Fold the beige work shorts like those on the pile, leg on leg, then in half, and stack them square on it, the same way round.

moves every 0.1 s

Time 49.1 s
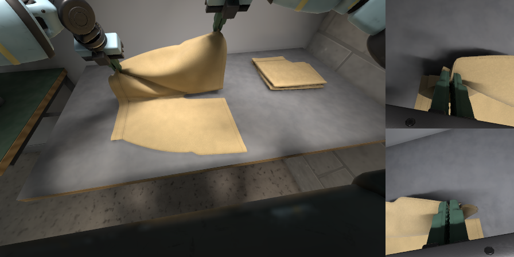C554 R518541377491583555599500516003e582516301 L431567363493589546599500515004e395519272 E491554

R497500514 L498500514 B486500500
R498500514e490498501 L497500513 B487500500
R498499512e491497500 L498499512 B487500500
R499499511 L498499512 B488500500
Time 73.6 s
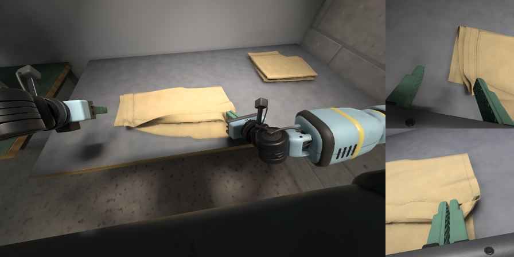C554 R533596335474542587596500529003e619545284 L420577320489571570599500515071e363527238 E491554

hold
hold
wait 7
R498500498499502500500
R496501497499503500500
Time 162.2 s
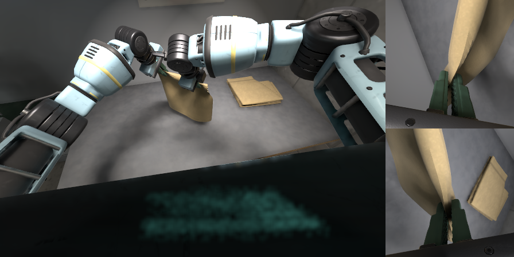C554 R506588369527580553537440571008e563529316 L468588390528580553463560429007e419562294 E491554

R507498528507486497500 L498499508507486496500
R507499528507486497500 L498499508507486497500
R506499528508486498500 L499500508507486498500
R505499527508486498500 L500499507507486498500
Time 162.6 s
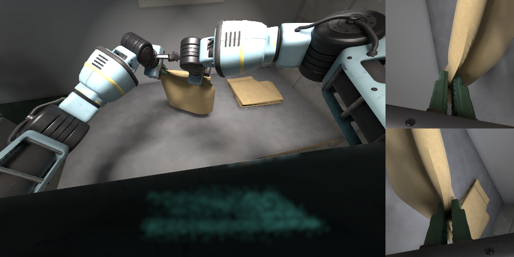C554 R509588382518573566520432571008e568529316 L467588393518573566480568430007e418565293 E491554

R504499527507486498500 L501498507507486498500
R504499527507486499500 L500499507507486498500
R503498526507487499500 L501499507507487499500
R503498525507488499500 L501499506507488499500
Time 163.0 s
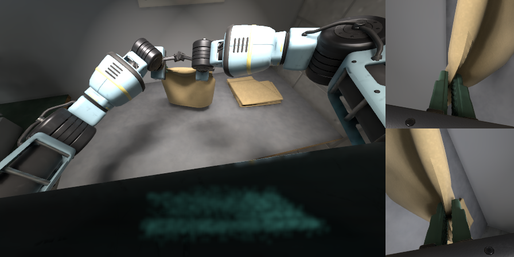C554 R511587393506566575504425566008e573532316 L468587396506566575495575434007e421568292 E491554

R502499524507488500500 L502498506507488500500
R502499523507488500500e509503499 L501499506506488500500
R502499522507489500500e507502499 L502499505506489500500
R501498521506489501500 L502499505506489500500
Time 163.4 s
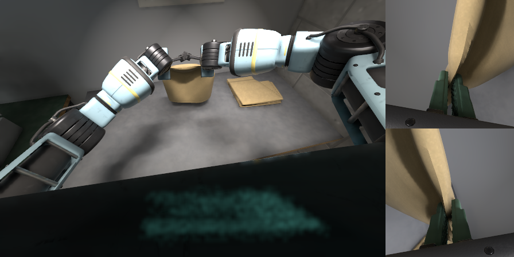C554 R511587403492559580494419559008e576533316 L468587398493559581506581442007e426569293 E491554

R500499519505490501500 L503499505506490501500
R500498518505491501500 L503499505505491501500
R500499517505491501500 L503499504504491501500
R500499515505492501500 L502499504504492501500
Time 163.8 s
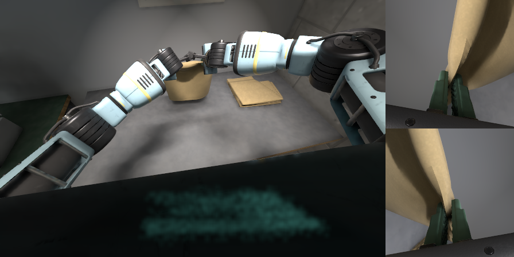C554 R511587411480553582487415552008e578536316 L470587401481553582513585448007e434568294 E491554

R500499514504493501500 L502499503504493501500
R500499512504494501500 L502499503504494501500
R500499507 L501499502503496500500
hold
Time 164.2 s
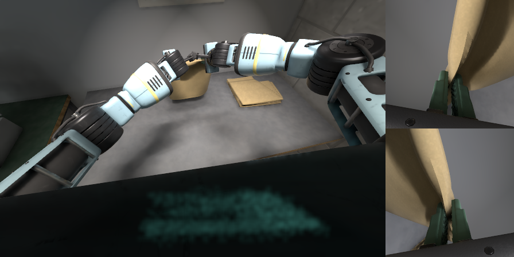C554 R511587415474550583485413548008e577538316 L470587402474549583515587453007e439567294 E491554

R499499500501499500500
L500500499500500500500
hold
R501499500
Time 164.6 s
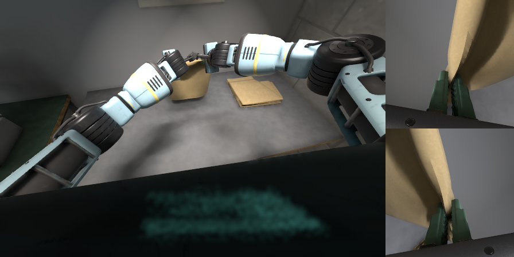C554 R511587415473549583485413547008e578538316 L470587402474550583515587453007e439567294 E491554

hold
hold
hold
hold
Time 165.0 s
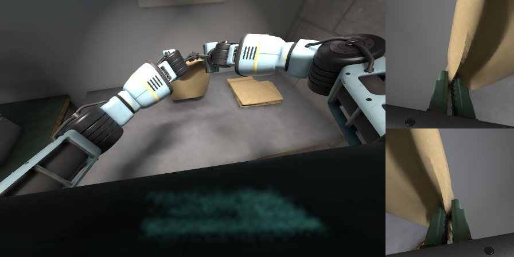C554 R511587415473549583485413547008e578538316 L470587402474550583515587453007e439567294 E491554

hold
hold
hold
hold
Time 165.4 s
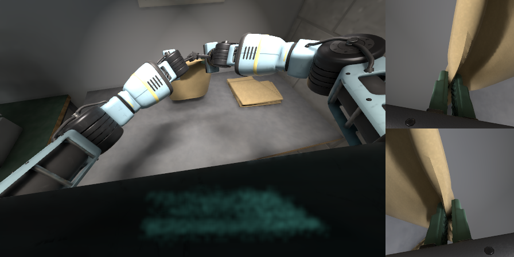C554 R511586415473549583485413547008e578538316 L470587402474550583515587453007e439567294 E491554

hold
hold
hold
hold
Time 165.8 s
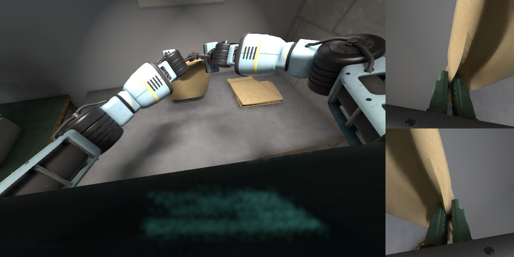C554 R511586415473549583485413547008e578538316 L470587402474550583515587453007e439567294 E491554

hold
R499498503502500500500 L499498502502499501500
R498496505503500501500 L497496504503499502500
R497494507505500501500 L496494506505499502500
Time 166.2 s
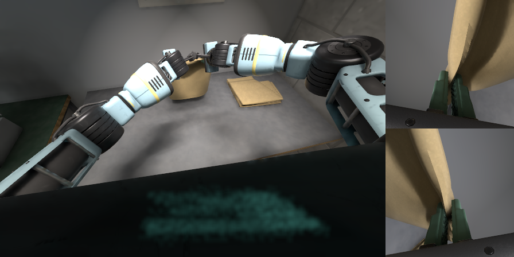C554 R511586416473547584486412545008e577539316 L469586403473547584514588455007e439567294 E491554

R496493509507500502500 L496493507506499502500
R495493509507499502500 L496494507507500502500
R496494508507499502500 L496494507507500502500
R496494507507500502500 L496494506506499502500
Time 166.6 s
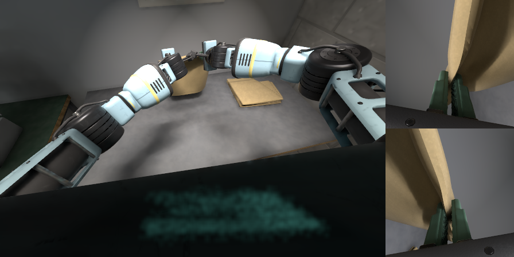C554 R509583420471538588488407536008e576543316 L467583406471538588512593464007e440567294 E491554

R497496506505500502500 L497495505505499502500
R499496503503499501500
R500498501 L499499500502500500500
hold
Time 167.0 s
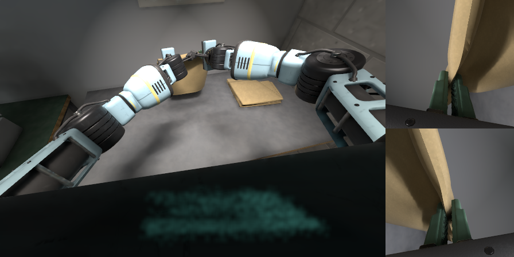C554 R508582421470535589489406533008e575545316 L467582407470534589511594468007e440566294 E491554

hold
hold
hold
L500499500
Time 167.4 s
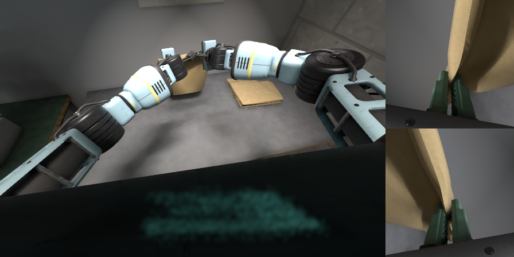C554 R508582421470535589489406533008e575545316 L467582407470534589511594468007e440567294 E491554

hold
B501499500
B502496499
B504491498
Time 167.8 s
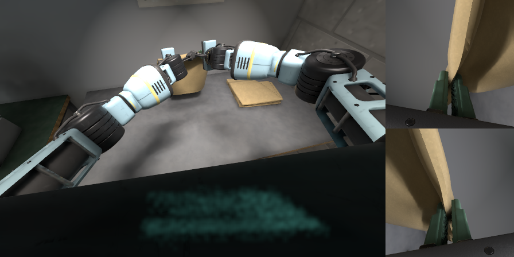C554 R508582421470535589489406533008e575545316 L467582407470534589511594468007e440567294 E491554

B506487497
B508484496
B509480495
B511477495
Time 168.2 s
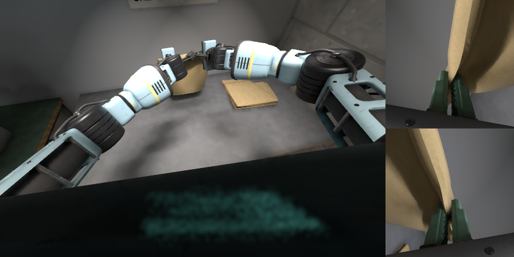C554 R508582421470535589489406533008e574545316 L467582407470534589511594467007e439567293 E491554

B513474494
B514471493
B515469492
B516467492
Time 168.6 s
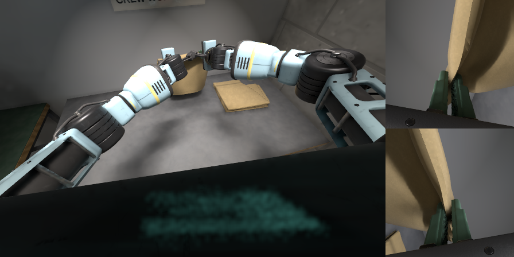C554 R508582421470535589489406533008e573545315 L467582407470534589511594467007e438567293 E491554

B517465492
B517463492
B518462491
B518461491
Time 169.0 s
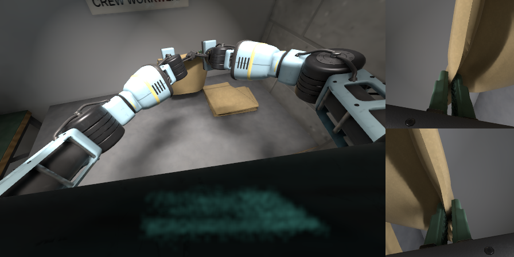C554 R508582421470535589489406533008e573545315 L467582407470534589511594467007e438567293 E491554

B518461491
B518461491
B518462491
B518463491
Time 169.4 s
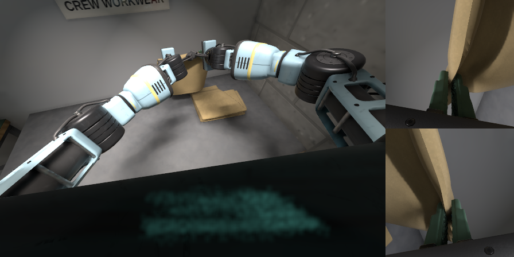C554 R508582421470535589489406533008e573545315 L467582407470534589511594467007e438567293 E491554

B517464491
B517466492
B516468492
B514470493
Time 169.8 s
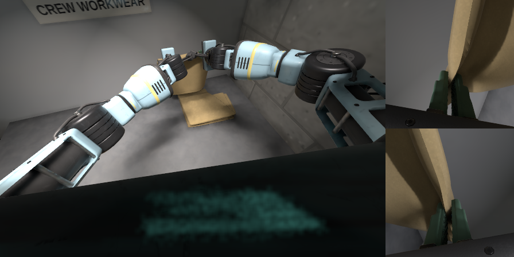C554 R508582421470535589489406533008e573545315 L467582407470534589511594467007e438567293 E491554

B513472494
B512475494
B510478495
B509482496
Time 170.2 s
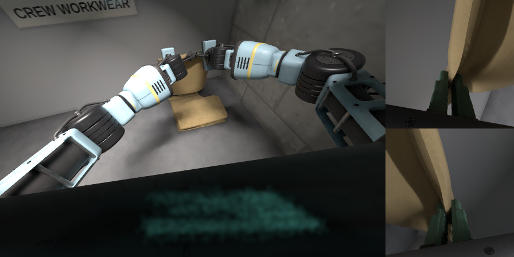C554 R508582421470535589489406533008e574545315 L467582407470534589511594467007e439566293 E491554

B507486497
B505489497
B503493498
hold
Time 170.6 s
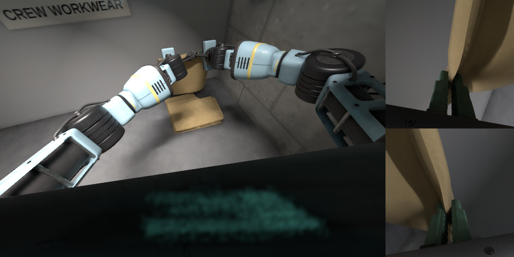C554 R508582421470535589489406533008e574545316 L467582407470534589511594467007e439567294 E491554

hold
hold
hold
hold
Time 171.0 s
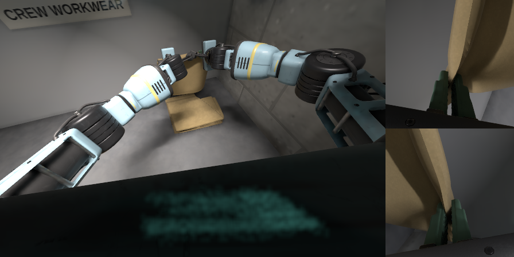C554 R508582421470535589489406533008e575545316 L467582407470534589511594467007e440567294 E491554

R501500500
hold
hold
hold
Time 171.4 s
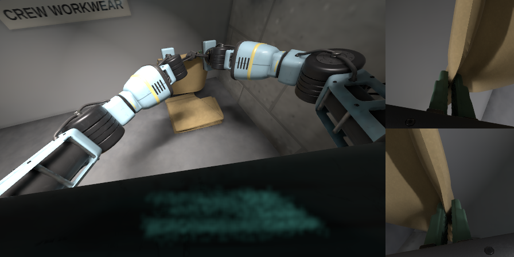C554 R508582421470535589489406533008e575545316 L467582407470534589511594467007e440567294 E491554

hold
hold
hold
hold
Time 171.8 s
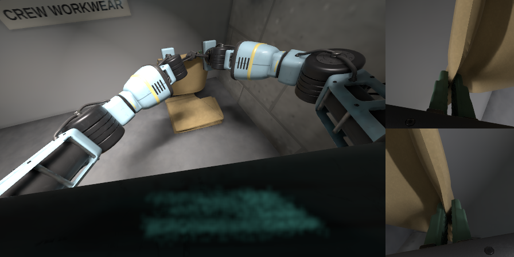C554 R508582421470535589489406533008e575545316 L467582407470534589511594467007e440567294 E491554

hold
hold
hold
hold
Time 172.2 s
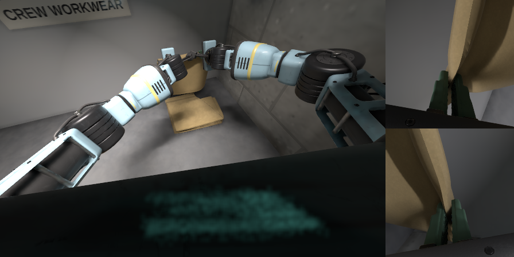C554 R508582421470535589489406533008e575545316 L467582407470534589511594467007e440567294 E491554

hold
hold
hold
hold
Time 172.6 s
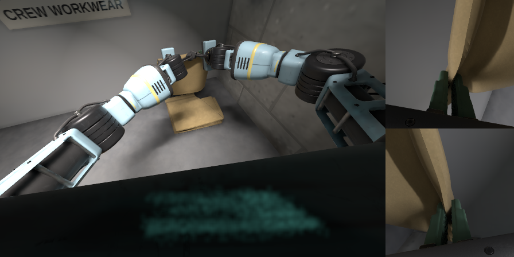C554 R508582421470535589489406533008e575545316 L467582407470534589511594467007e440567294 E491554

hold
hold
hold
hold
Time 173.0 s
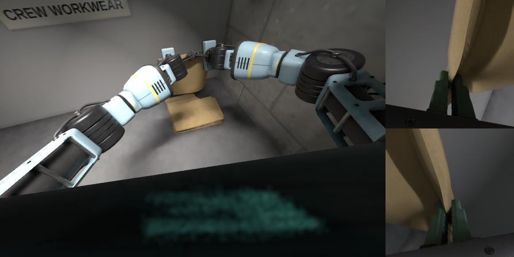C554 R508582421470535589489406533008e575545316 L467582407470534589511594467007e440567294 E491554

hold
hold
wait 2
R500503500 L500503500
R500506501 L500506501500499500500
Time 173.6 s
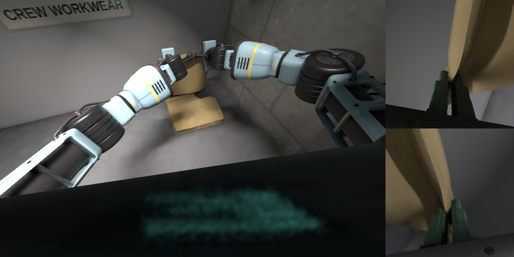C554 R508583421470535589489406533008e575545316 L467582407470534589511594468007e440567294 E491554

R499508501500500500500 L500508501499500499500
R500507501499500500500 L500507501499500499500
R500508500498500499500 L499508501498500499500
R500509500498500499500 L500508500498500499500
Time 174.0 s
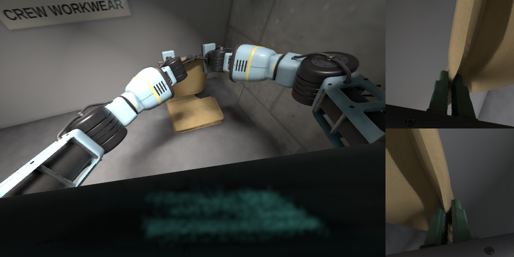C554 R508586422470537588488407535008e573547316 L467586408470537588512593465007e442567294 E491554

R500508500497500499500 L500508500497500499500
R500508499496500498500 L501509499496500499500
R501507496495500498500 L502507496495500498500
R502507493494500498500 L502506493494500498500
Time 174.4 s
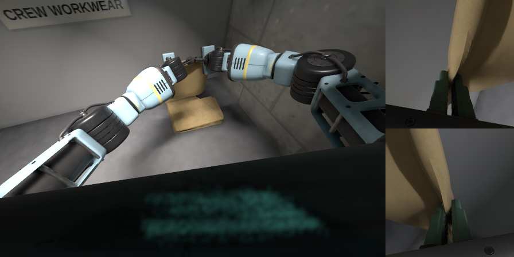C554 R508590421471543586486410540008e572545316 L467590407471543586514590459007e443567294 E491554

R503506490493500497500 L503506490493500498500
R504506488492500497500 L504506488492500497500
R504506487491500497500 L504506488492500497500
R505506488491500497500 L504506488492500497500
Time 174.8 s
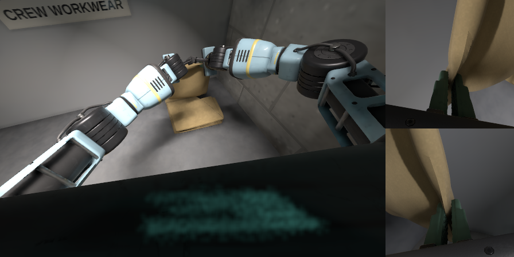C554 R510593416473553580483415551007e573540316 L469593403473554580517584449007e442568294 E491554

R504506489492500497500 L504506489493500498500
R503507490493500498500e500491500 L503507491493500498500
R502509492494500498500 L502509493494500498500
R501510494496500498500 L501510494496500498500
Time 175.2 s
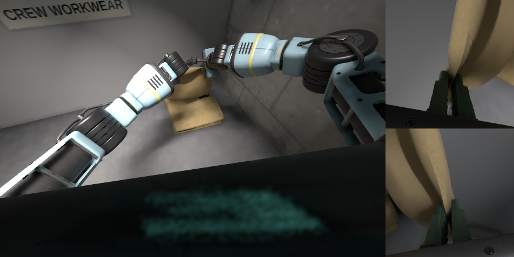C554 R511596412475562574480422559007e573537316 L470596398475562574520578441007e441569294 E491554

R501511496497500499500 L501511496497500498500
R501512497497500499500 L501512497497500499500
R501511497497500499500 L502511497497500499500
R501511497497499499500 L502510497497500499500
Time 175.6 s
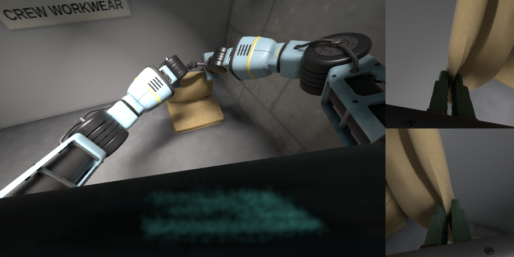C554 R512601411476566571479425563007e573539317 L471601397476566571521575437007e442570293 E491554

R501510497498500499500 L501509497
R501509497498500499500 L501509497498500499500
R501508498 L500509498
R501507499499500500500 L501508498498500500500
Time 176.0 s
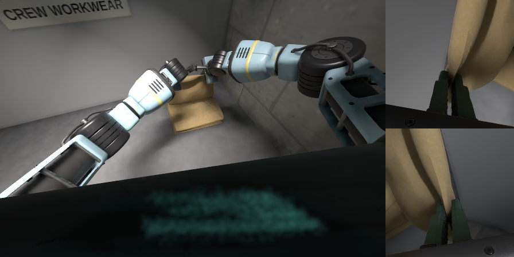C554 R512605410477568569478427565007e572541317 L471605396477568569522573435007e442571292 E491554

R501507498499500500500 L501507498
R500505498 L501505498
R500503499499500499500
L499501500
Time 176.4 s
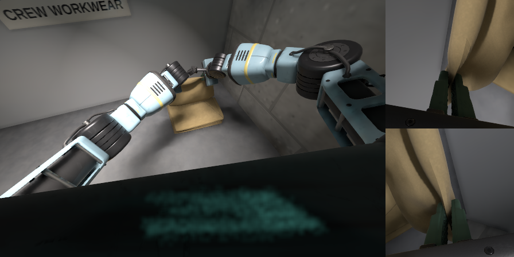C554 R512608409477569568478428566007e572542317 L471607395477569568522572434007e443572292 E491554

hold
hold
hold
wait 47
R500500499 L500500499499500499500
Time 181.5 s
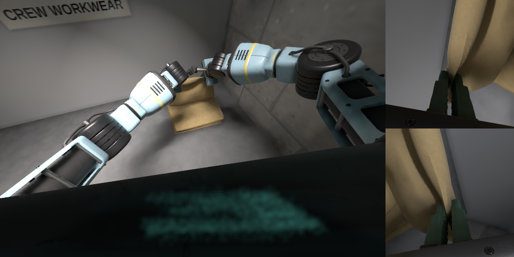C554 R512608409477570568478428566007e572542317 L471607395477569569522572434007e443572292 E491554

R501503497499500500500 L501503496
R503506494 L502507494498499499500
R504509491498500500500 L504510491497499499500
R504510490497500499500 L505510490497500499500
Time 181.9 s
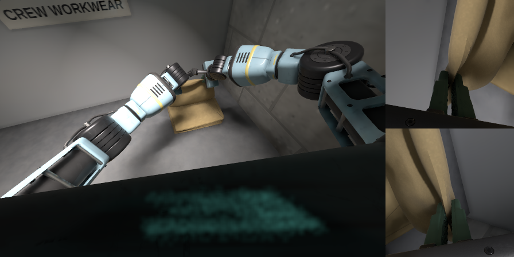C554 R513610407477571567478429567007e574542316 L472610393477571566523570433007e443574291 E491554

R504511488496499499500e504498499 L504512488497500499500
R504512487496499499500 L504513487497500498500
R504513486496500499500 L505513486496500498500
R505516485495500498500 L505515485495500498500
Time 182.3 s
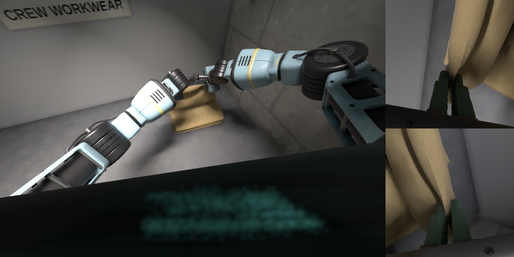C554 R515615402478575563476433571007e576542316 L474616388479575563524566429007e441578290 E491554

R506515485495500498500 L505515485494500498500
R506515484494500498500 L505515484494500498500
R506516483494500498500 L506515484494500498500
R506516483493500498500 L506516483493500498500
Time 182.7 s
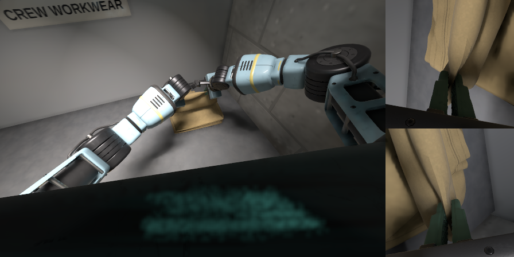C554 R517622395480580557475440576007e578543316 L476622381481580556526559424007e441582288 E491554

R506516483493500497500 L507515484493500498500
R506515484493500497500 L507515484493500498500
R505515484492500497500e500500500 L506515484493500497500
R505514485492500498500e499501501 L505515485492500497500
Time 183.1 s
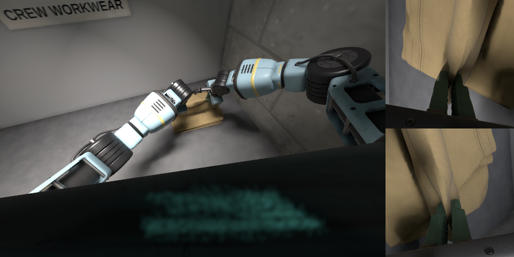C554 R520629388484586548473449582007e579544315 L479628374484586548528551418007e441585286 E491554

R504513486493499498500 L504515486492500498500
R504513488493500497500 L505512487493500498500
R504513489493500497500 L504512488493499497500
R503511489493500498500 L503511490493500497500
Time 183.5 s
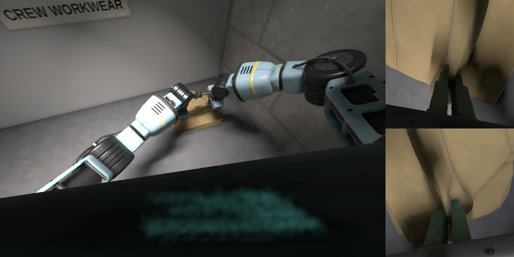C554 R522634382487591539471459586007e578546315 L481634368487591538530540414007e442587285 E491554

R503510490494500498500 L503510491494500498500
R503508493495500498500 L503509493495500499500
R501505496 L502505496497500499500
R500502499499500500500
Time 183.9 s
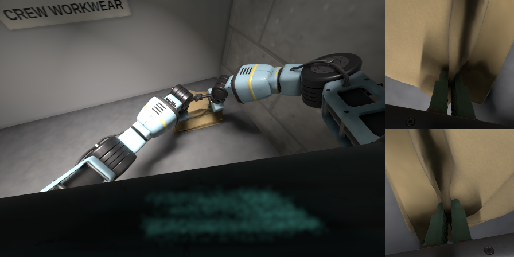C554 R523638379489594533470466589007e578548315 L482637365489594532530534411007e443587284 E491554

L499501500
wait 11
R500500500
hold
hold
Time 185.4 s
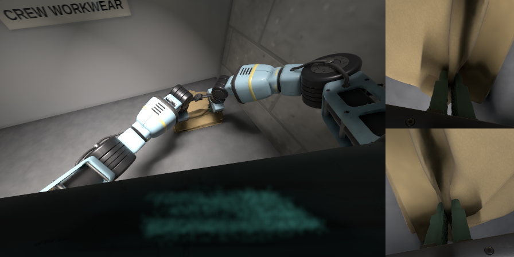C554 R523638379489594533470465589007e578548315 L482638365490594532530534411007e443587284 E491554

R501501499 L500503498
R501503497 L500505496501500501500e495503498
R501505494500500500500 L500506494
R501506493501500500500 L500506494
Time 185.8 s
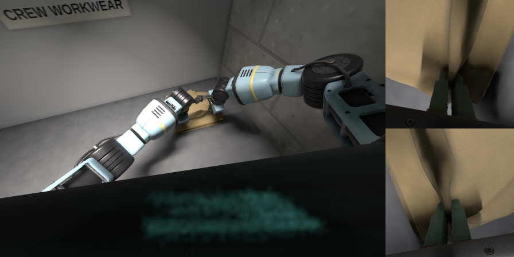C554 R523639377489594533470465589007e579548315 L482639363489594533530535411007e442588284 E491554

R502506493 L500507493501500500500
R502508493501500500500 L502507493
R502508495 L502508494500500501500
R501505496501500501500 L501508494500500501500
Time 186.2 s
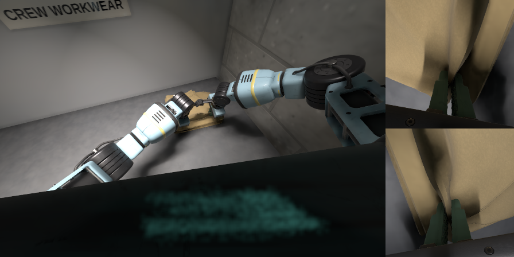C554 R524641375488593535470463588007e581548315 L482641361488592536530538413007e440591282 E491554

R501503497e500498500 L501508495
Re498498501
L501507496497500499500
R500502500
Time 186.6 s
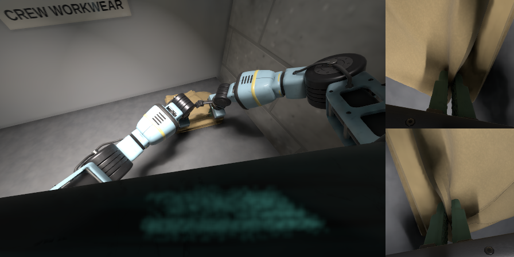C554 R524642375487592536470462588007e581548315 L483641361488592538529540413007e440592281 E491554

L500507497
R500502500 L500500501500500500500
hold
hold
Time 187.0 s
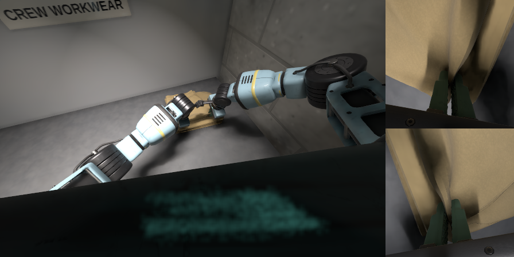C554 R524642374487592536470462588007e581548315 L482640361487591539529541414007e439592281 E491554

L501502499
hold
L500500500500500500500
hold
L500501500
hold
L500500500
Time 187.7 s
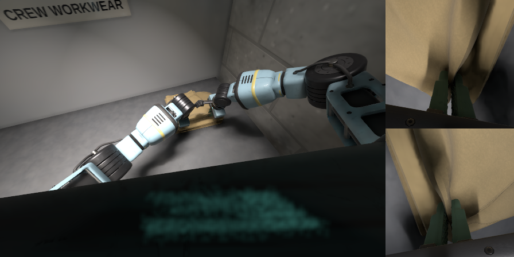C554 R524642374487592536470462588007e581548315 L482640361487591539529541414007e439592281 E491554

hold
hold
hold
R500501500499500499510 L500505497496500499505
R500501500499500499515 L501509494493500498515
